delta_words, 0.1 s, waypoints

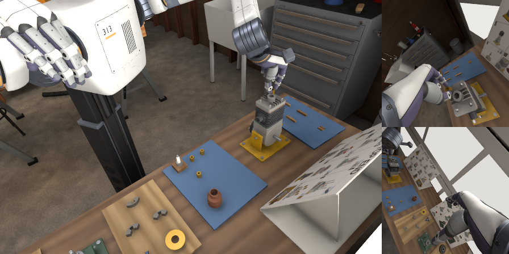R -240 173 363, 0 100 0, 91 0 -41, 96, tips 15 -12 123, 21 106 124, 4 106 125, -13 107 122, -28 104 102. L 210 449 654, 0 100 0, -78 0 -63, 4, tips 15 -33 124, 15 -61 125, 7 -43 74, -10 -40 66, -22 -39 59. Base. Camera 668, -7 67 74, 99 10 0

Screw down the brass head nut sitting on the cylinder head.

R down 1 L right 0 cw 9 close 4t500494498i501506498m500499499r500499499l501500500 B500500500
